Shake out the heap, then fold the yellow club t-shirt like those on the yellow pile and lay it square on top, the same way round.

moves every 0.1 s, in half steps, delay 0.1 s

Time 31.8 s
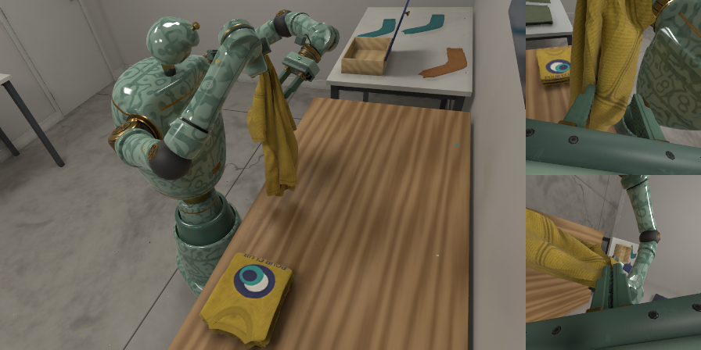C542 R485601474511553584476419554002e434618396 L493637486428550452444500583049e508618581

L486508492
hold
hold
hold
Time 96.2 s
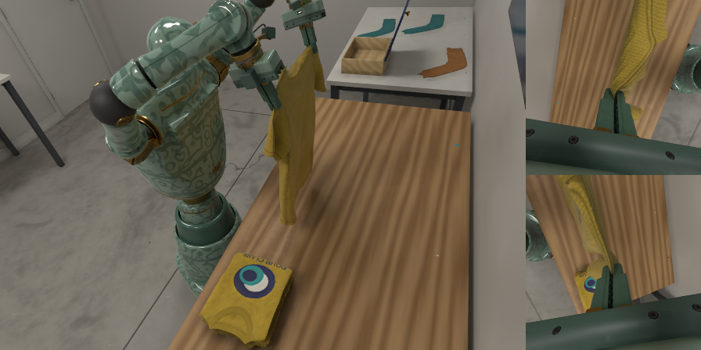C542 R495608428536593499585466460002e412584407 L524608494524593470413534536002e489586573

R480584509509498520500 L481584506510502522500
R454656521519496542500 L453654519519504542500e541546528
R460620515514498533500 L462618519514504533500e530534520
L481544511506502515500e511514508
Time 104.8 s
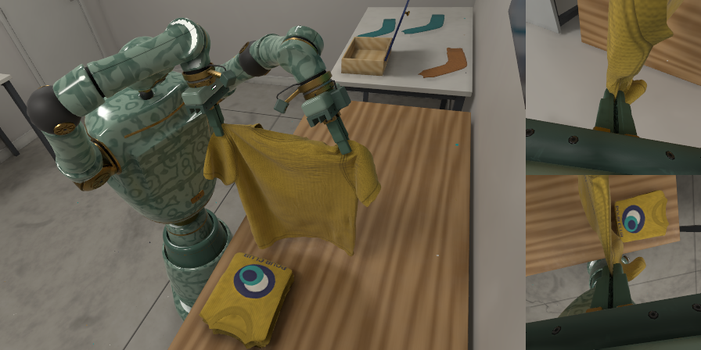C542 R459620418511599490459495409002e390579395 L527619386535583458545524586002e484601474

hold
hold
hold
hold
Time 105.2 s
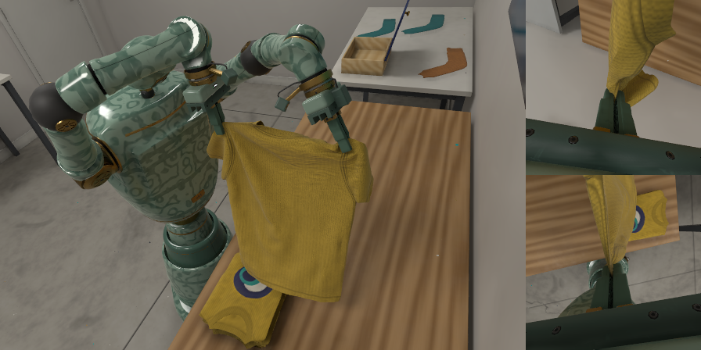C542 R460620419510599489459494409002e390578395 L528619388535583457545525586002e484601474

hold
hold
R498498501500502500500
hold
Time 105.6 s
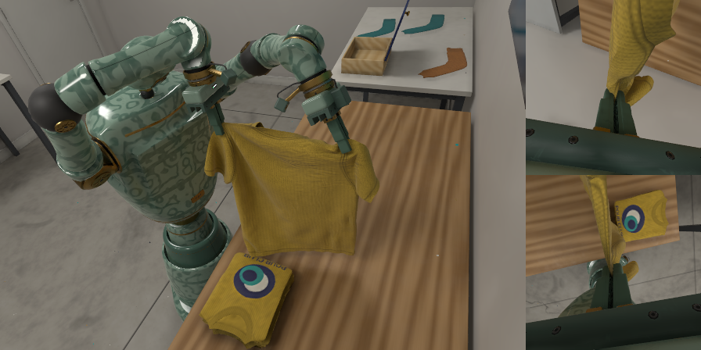C542 R460620419510599490459495409002e389578395 L528619388535583457545525586002e484601474

R498500501500500500500
hold
hold
hold
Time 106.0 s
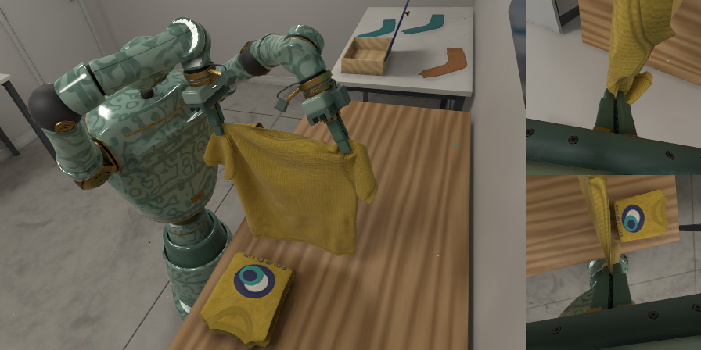C542 R460620419510599490459495409002e389579395 L528619388535583457545525586002e484601474

hold
hold
hold
hold
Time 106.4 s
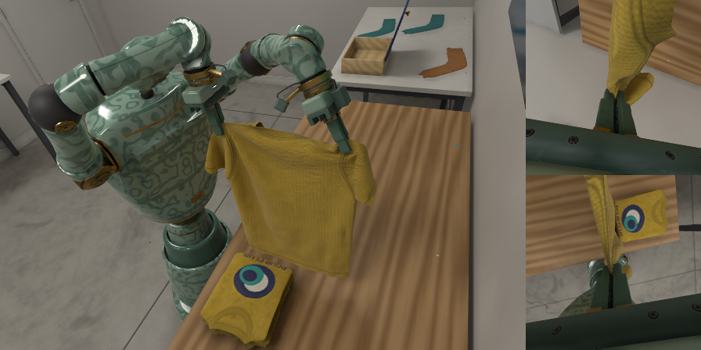C542 R460620419510599490459495409002e389579395 L528619387535583457545525586002e484601474

hold
hold
hold
hold
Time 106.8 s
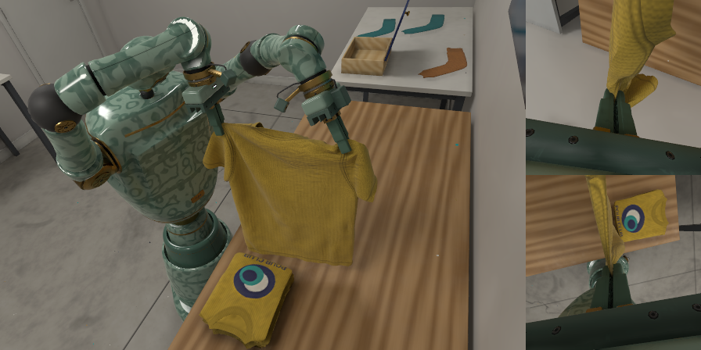C542 R460620419510599490459495409002e389579395 L528619387535583457545525586002e484601474

hold
hold
hold
hold
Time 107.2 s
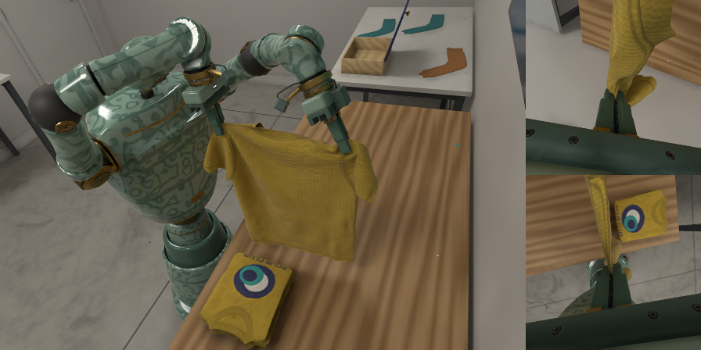C542 R460620419510599490459495409002e389579395 L528619387535583457545525586002e484601474

hold
hold
hold
hold
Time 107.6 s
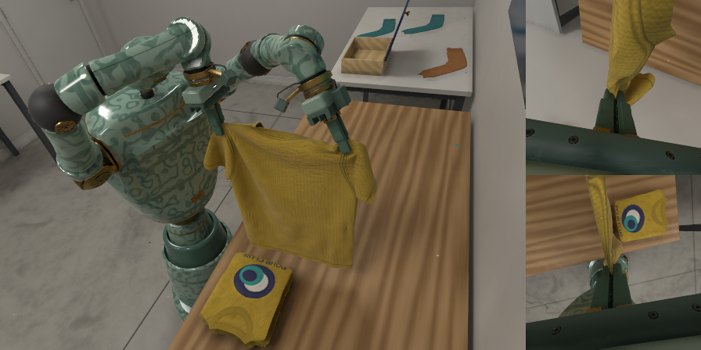C542 R460620419510599490459495409002e389579395 L528619387535583457545525586002e484601474

hold
hold
hold
hold
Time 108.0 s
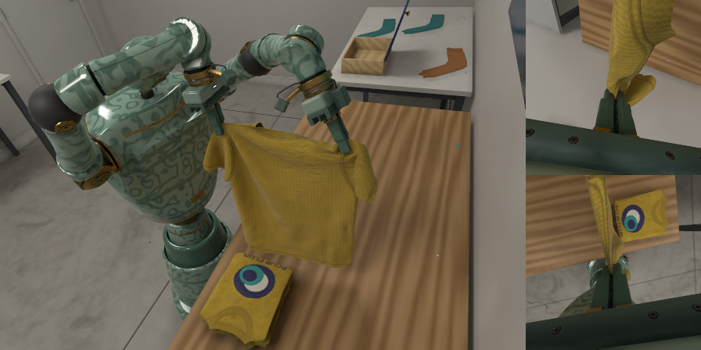C542 R460620419510599490459495409002e389579395 L528619387535583457545525586002e484601474

hold
hold
hold
hold
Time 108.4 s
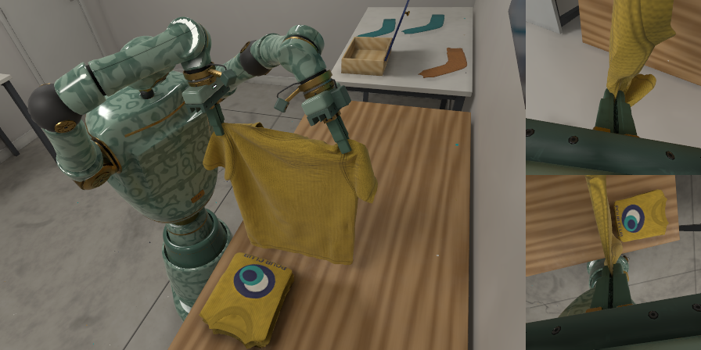C542 R460620419510599490459495409002e389579395 L528619387535583457545525586002e484601474

hold
hold
hold
hold
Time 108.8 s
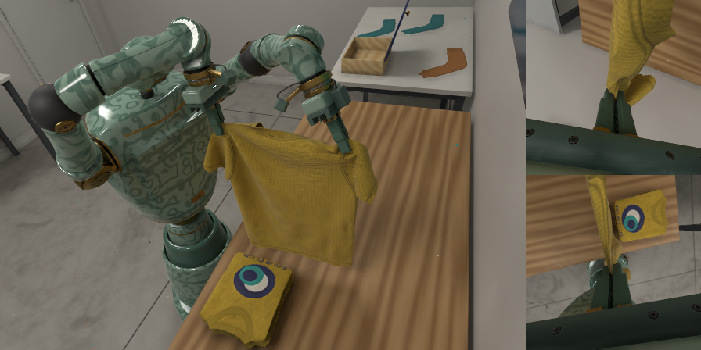C542 R460620419510599490459495409002e389579395 L528619387535583457545525586002e484601474

hold
hold
hold
hold
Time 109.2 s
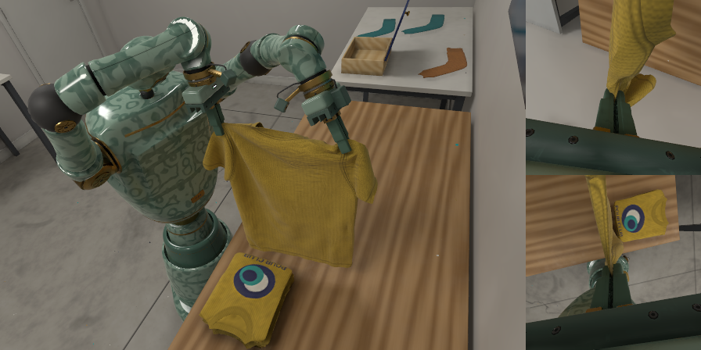C542 R460620419510599490459495409002e389579395 L528619387535583457545525586002e484601474

hold
hold
hold
hold
hold
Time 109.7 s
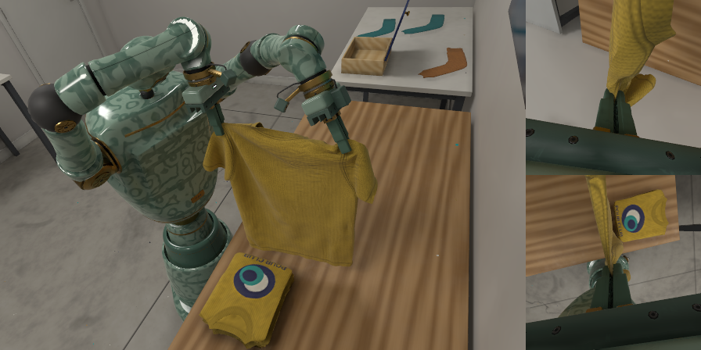C542 R460620419510599490459495409002e389579395 L528619387535583457545525586002e484601474

hold
hold
hold
hold
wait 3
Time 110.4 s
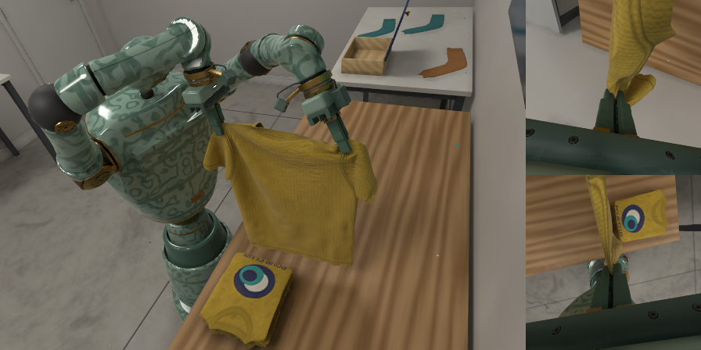C542 R460620419510599490459495409002e389579395 L528619387535583457545525586002e484601474

hold
hold
hold
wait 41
R495502503 L495502503499502503500
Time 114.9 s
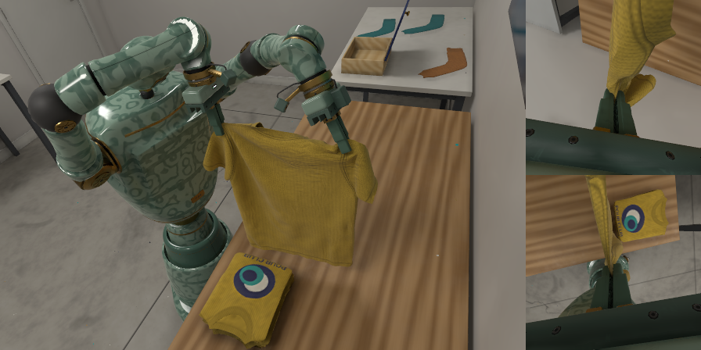C542 R460620419510599490459495409002e389579395 L528619387535583457545525586002e484601474

R490506506501500502500 L489508504499502507500
R484514509502500503500 L485514506498504513500
R483522510503500505500 L483524507496506518500
R484532509504502507500 L484534509496506521500
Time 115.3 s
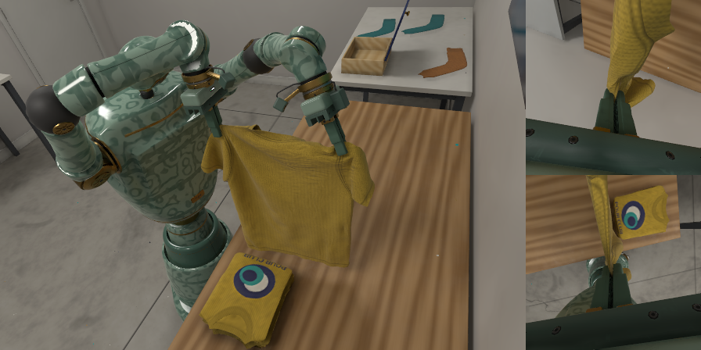C542 R457622420509599490459495409002e389579394 L526622388529585456545529584002e486600476

R490540510505502509500 L487542510495506524500
R497548515508500507500 L493548513497506523500
R503554521514500504500 L502554520498506522500
R509552529514500501500 L509552529499506519500
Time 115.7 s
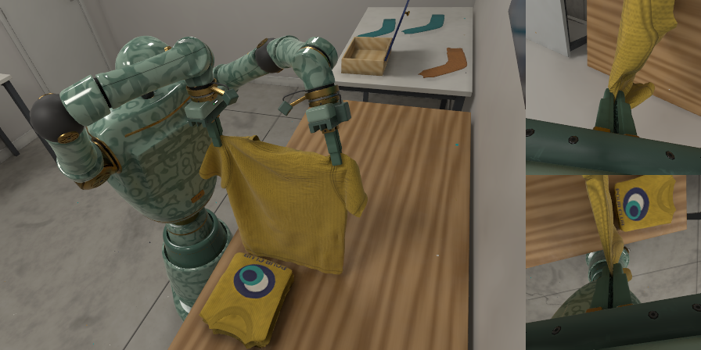C542 R456633423503600497459499409002e392583389 L524633391511588453543539582002e496605484

R516546537514500501500 L514546538501506518500
R517540548515500498500 L516540546501504518500
R519536551515500498500 L518536549502504515500
R520536548514500497500 L519536547500504512500
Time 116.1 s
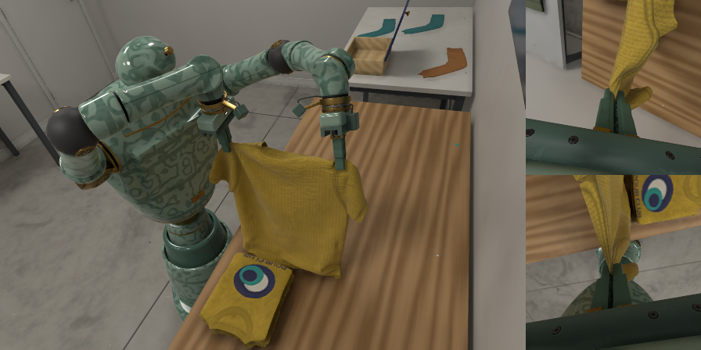C542 R459641431504600506459507409002e397588387 L527641399500588453540543581002e503609490

R520538548513500495500 L519538547499502510500
R520538548510500494500 L519538547499502510500
R518538549510500494500 L517536548499502510500
R518538549512500493500 L516536546498504508500
